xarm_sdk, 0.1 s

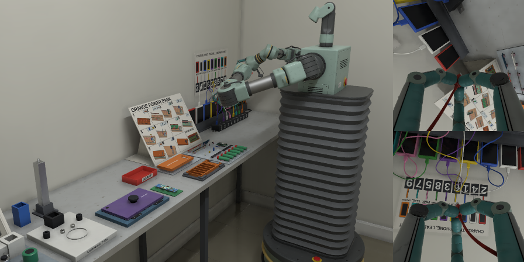R 575 -163 345, 83 -1 -55, 23 92 33, 7, tips 0 -8 132, 13 3 131, -13 3 130. L 560 123 218, 65 0 -76, -76 0 -65, 7, tips 0 9 131, 11 -5 132, -12 -6 132. Base. Camera -471 1924 679, 52 -80 -29, -84 -54 0
right.set_servo_cartesian([575.3, -163.2, 344.9, 148.8, 49.9, 141.3])
right.set_gripper_position(42)
right.move_thumb(0.0, -8.2, 132.0)
right.move_index(12.8, 3.4, 130.9)
right.move_middle(-12.7, 3.3, 130.2)
left.set_servo_cartesian([559.7, 123.4, 217.9, -139.1, 0.0, -90.1])
left.set_gripper_position(43)
left.move_thumb(0.0, 9.0, 130.8)
left.move_index(11.2, -5.4, 132.3)
left.move_middle(-12.0, -5.9, 132.3)
base.move(0.0, 0.0, 0.0)

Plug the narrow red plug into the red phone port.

right.set_servo_cartesian([576.0, -141.9, 282.0, 142.2, 32.4, 124.2])
right.set_gripper_position(0)
right.move_thumb(0.0, 1.5, 125.8)
right.move_index(-11.4, -5.9, 108.4)
right.move_middle(11.4, -4.8, 108.1)
left.set_servo_cartesian([572.5, 123.6, 218.1, -140.9, 0.1, -90.1])
left.set_gripper_position(24)
left.move_thumb(0.0, -4.1, 120.7)
left.move_index(-11.8, 6.6, 109.4)
left.move_middle(12.0, 5.2, 110.3)
base.move(-0.1, 0.2, 0.0)
